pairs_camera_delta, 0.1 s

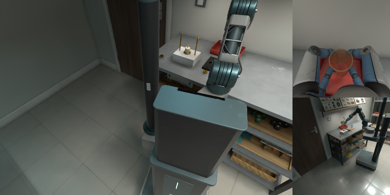R 613 -422 1173, 46 -12 88, 42 90 -9, 65, tips 0 -38 157, 37 0 156, 0 46 158, -49 0 158. Base. Camera 1564, -5 -69 -73

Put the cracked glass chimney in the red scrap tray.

position x=+1 y=+15 z=+16 rotation rx=-0.2 ry=-0.2 rz=+0.3 grip=-15 thumb thumb_x=+0 thumb_y=+1 thumb_z=+0 index index_x=-5 index_y=+3 index_z=-1 middle middle_x=+2 middle_y=-12 middle_z=-3 ring ring_x=+11 ring_y=+3 ring_z=-2 | base forward=+0 left=+0 turn_left=+0.0
